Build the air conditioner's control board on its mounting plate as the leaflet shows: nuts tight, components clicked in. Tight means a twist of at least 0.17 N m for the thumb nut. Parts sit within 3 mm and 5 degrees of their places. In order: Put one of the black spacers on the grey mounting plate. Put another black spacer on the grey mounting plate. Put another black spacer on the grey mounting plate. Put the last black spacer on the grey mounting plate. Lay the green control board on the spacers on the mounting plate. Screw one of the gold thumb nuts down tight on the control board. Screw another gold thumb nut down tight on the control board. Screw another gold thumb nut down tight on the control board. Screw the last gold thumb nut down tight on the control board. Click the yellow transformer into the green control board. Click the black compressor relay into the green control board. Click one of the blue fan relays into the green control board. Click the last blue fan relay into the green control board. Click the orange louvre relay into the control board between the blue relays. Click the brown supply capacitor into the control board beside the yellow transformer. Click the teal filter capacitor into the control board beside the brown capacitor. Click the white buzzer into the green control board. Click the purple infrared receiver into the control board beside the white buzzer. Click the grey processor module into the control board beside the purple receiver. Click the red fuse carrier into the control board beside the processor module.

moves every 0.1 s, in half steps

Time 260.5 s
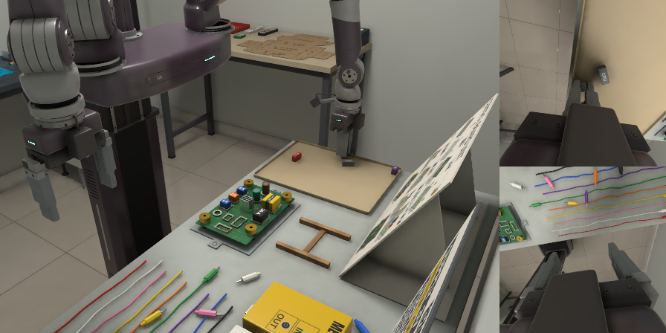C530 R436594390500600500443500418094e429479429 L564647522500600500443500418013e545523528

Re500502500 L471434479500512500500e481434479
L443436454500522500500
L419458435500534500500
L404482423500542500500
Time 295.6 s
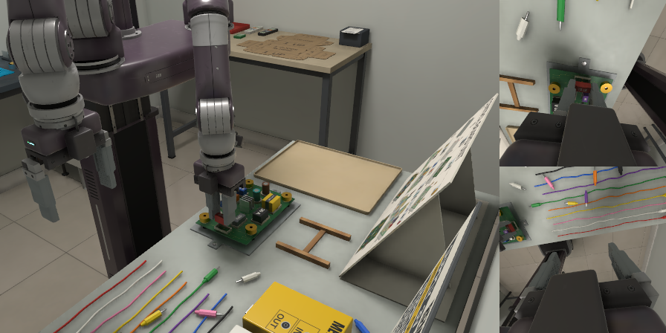C530 R436594389500600500443500418094e429479429 L484641439500600500419500558029e481528482

hold
hold
L500498503
hold
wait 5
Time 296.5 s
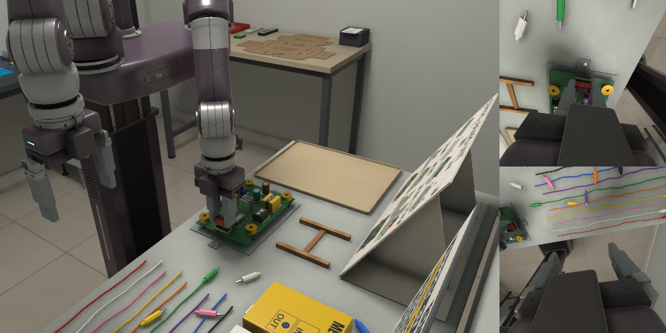C530 R436594389500600500443500418094e429480429 L485642439501600500418500558029e481529482

L500502503
L501506504
L501510504
L500512503
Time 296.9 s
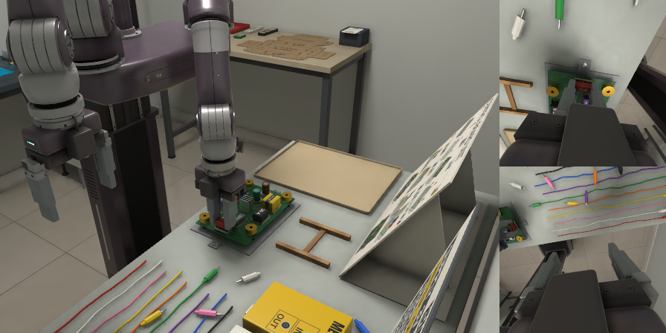C530 R436594389500600500443500418094e429480429 L485644439501600500418500558029e481531481

hold
hold
hold
hold
L500510503
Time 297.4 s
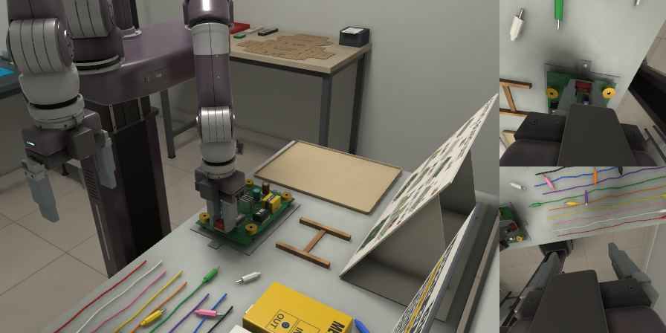C530 R436594389500600500443500418094e429480429 L485645439500600500419500558029e481531481

L500518503
L500520503
hold
L501520504501502502500
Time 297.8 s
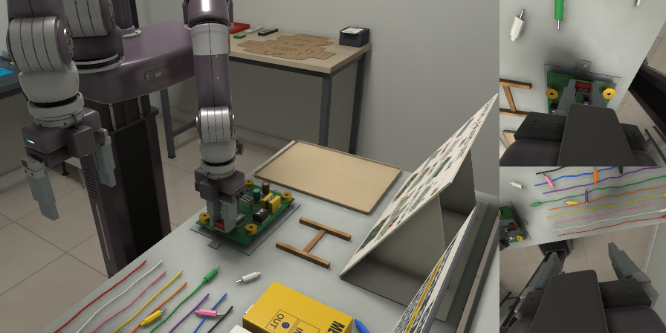C530 R435594390500600500443500418094e429480429 L485645439501600500418501558029e481532481

hold
hold
L501522504
L499524506
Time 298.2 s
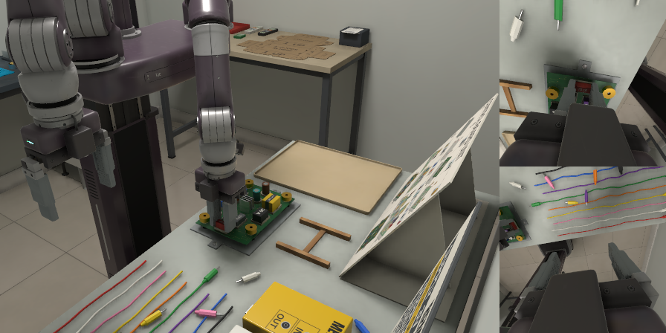C530 R435594390500600500443500418094e429480429 L485645439500600500419500558029e481532481

hold
hold
L501512504501500502510
L500500503501500502506
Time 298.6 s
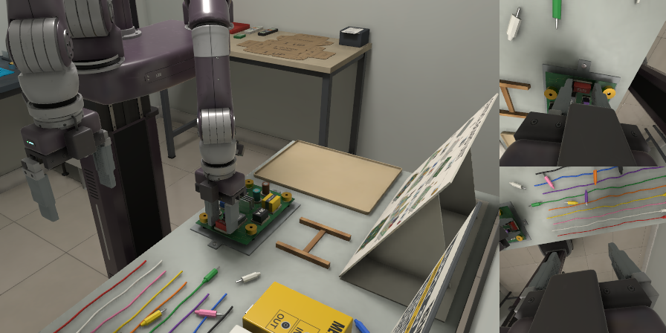C530 R436594389500600500443500418094e429480429 L485646440500600501419500558039e481533481

L500494500
L500490503
hold
hold
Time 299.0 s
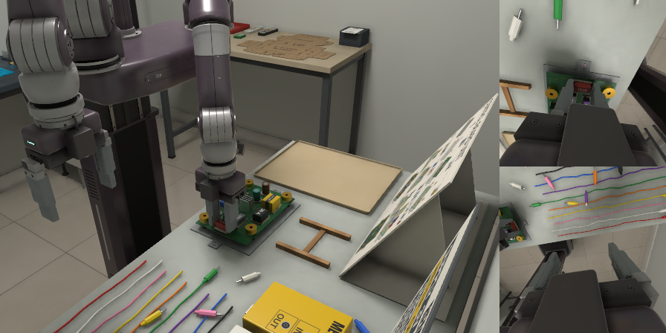C530 R436594389500600500443500418094e429479429 L485645439500600500419500558035e481532481

hold
hold
hold
hold
L500496503
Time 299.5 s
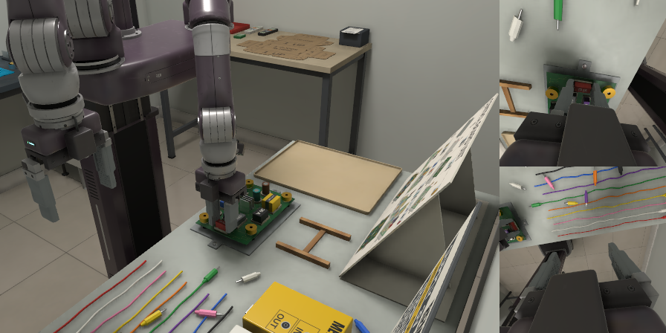C530 R436594389500600500443500418094e429480429 L485645439500600500419500558035e481532481

L500484503
L500474503
L500480503
L500492503
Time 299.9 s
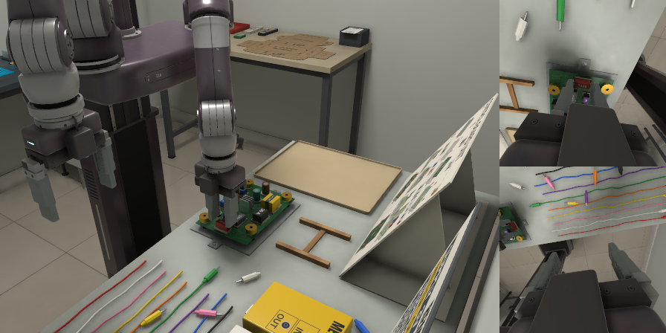C530 R436594389500600500443500418094e429480429 L485642439500600500419500558035e481529482

hold
hold
L500500503500500500465
hold
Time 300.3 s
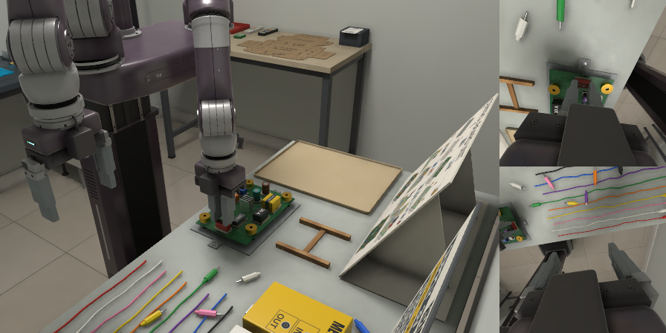C530 R436594389500600500443500418094e429480429 L485642439500600500419500558005e481529482

L500498503
hold
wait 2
L500502503
L500504503
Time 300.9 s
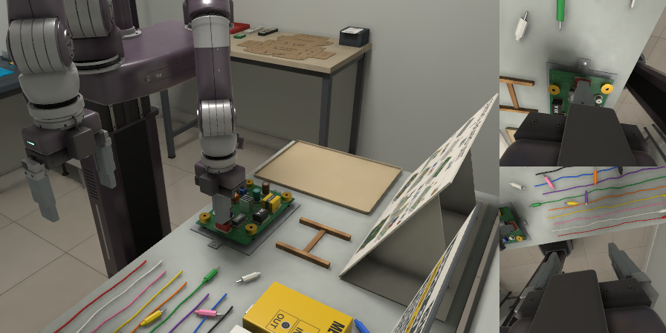C530 R436594389500600500443500418094e429480429 L485642439500600500419500558000e481529481

L500504503
L498504501
L498506501
L500508503
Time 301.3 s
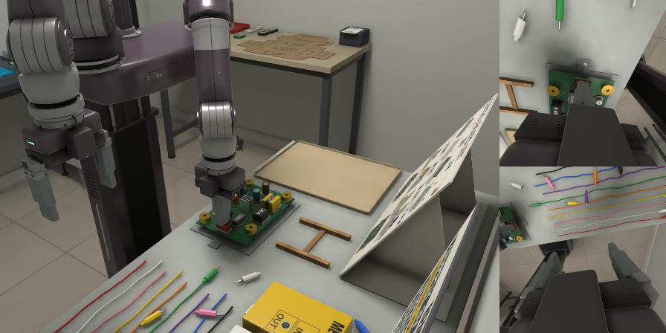C530 R436594389500600500443500418094e429480429 L485643439500600500419500558000e481530481

L500512503
L500516503
hold
hold
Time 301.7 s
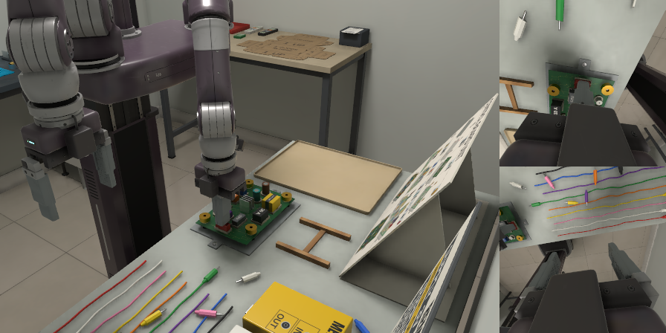C530 R435594390500600500443500418094e429480429 L485643439500600500419500558000e481530481

L500518503
L500520503
hold
hold
L500522503
L500524503
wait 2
L500526503
L500528503
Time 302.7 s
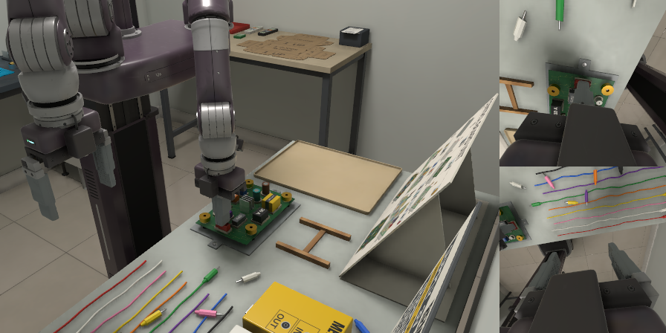C530 R435594390500600500443500418094e429480429 L485643439500600500419500558000e481530481

hold
hold
L500504503
L500484503
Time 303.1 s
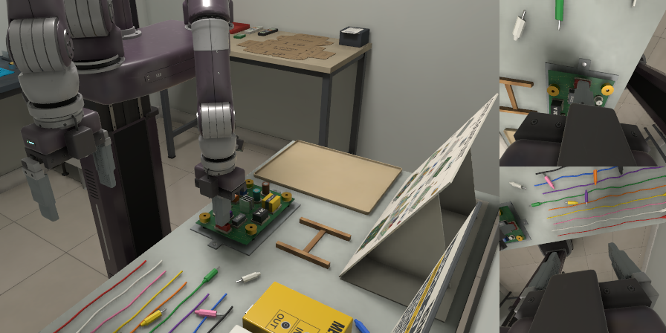C530 R436594389500600500443500418094e429480429 L484643439500600501419500558000e481530481

L500480503
L500486503
hold
hold
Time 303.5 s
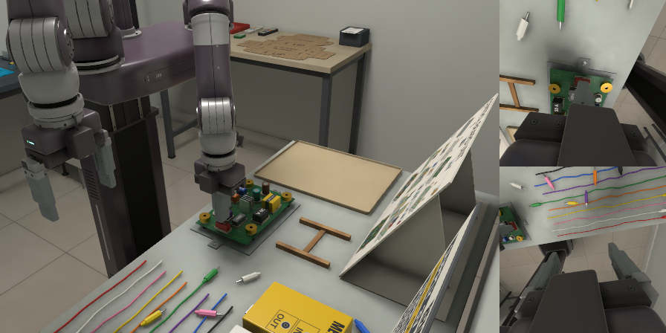C530 R436594390500600500443500418094e429479429 L484640439500600500419500558000e481528482

L501498502500500500540
L500500500500500500540
L498500501500500500540
L500498503499500498520
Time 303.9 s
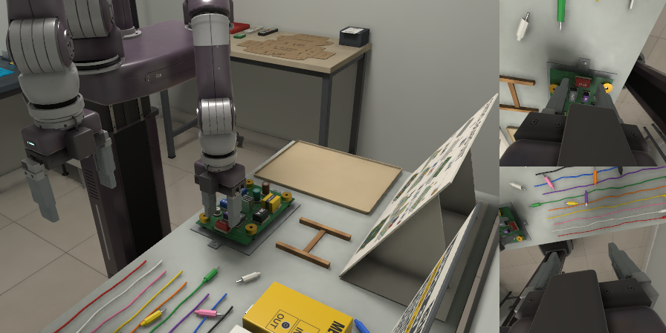C530 R436594389500600500443500418094e429480429 L485641439500600500419500558061e481528482

hold
hold
L500496503
L500480503e500490510
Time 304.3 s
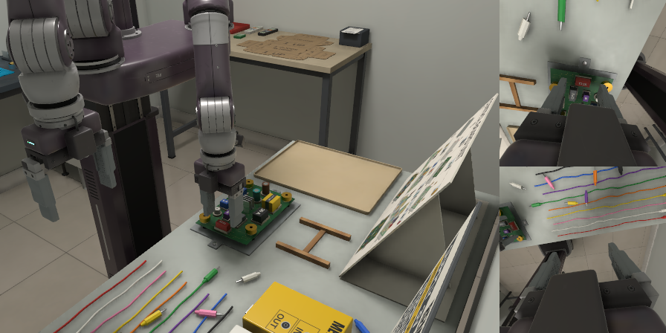C530 R436594389500600500443500418094e429480429 L485640439500600500419500558061e481527482

L500458503
L500434503
L500414503
L500406503
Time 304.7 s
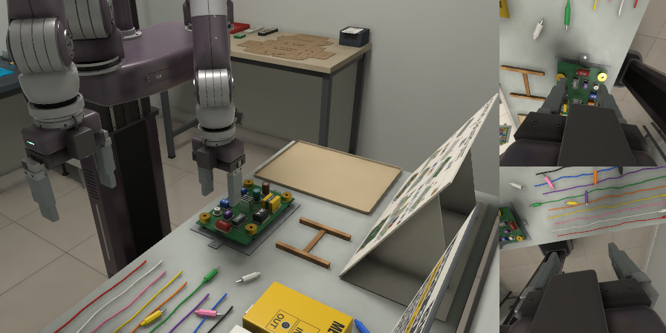C530 R436594389500600500443500418094e429480430 L485627439500600499419501558061e481517485

L500410503501500502500
L500424503
L500444503
L500470503
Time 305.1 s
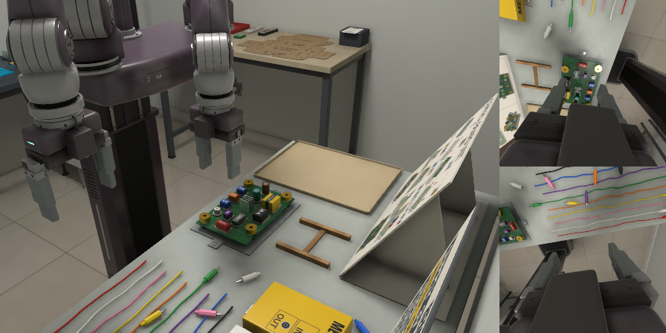C530 R436594389500600500443500418094e429480430 L485611439500600499419500558061e481506490

L500490503
hold
hold
hold
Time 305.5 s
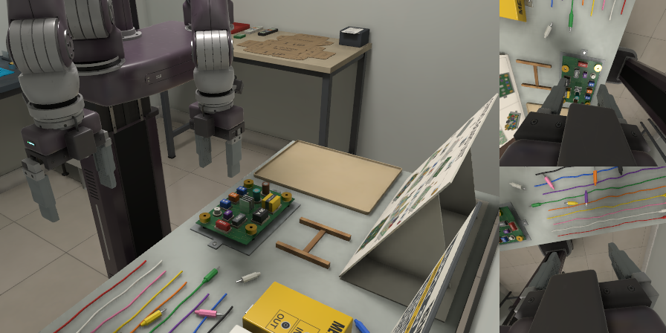C530 R436594389500600500443500418094e429480430 L485611439500600500419500558061e481506490

hold
hold
hold
hold
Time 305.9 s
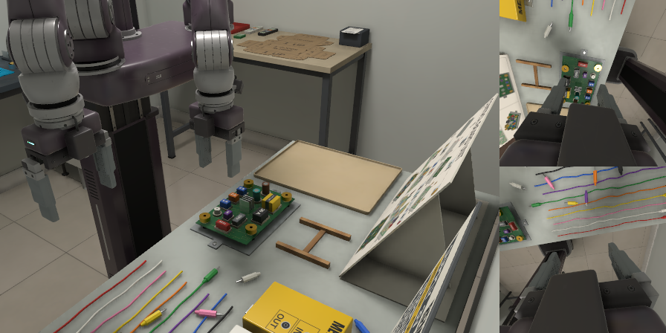C530 R436594389500600500443500418094e429480430 L485611439500600500419500558061e481506490

hold
hold
hold
hold
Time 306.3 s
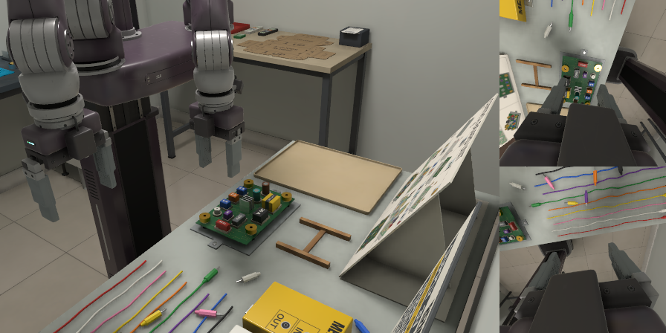C530 R436594389500600500443500418094e429480430 L485611439500600500419500558061e481506490

done
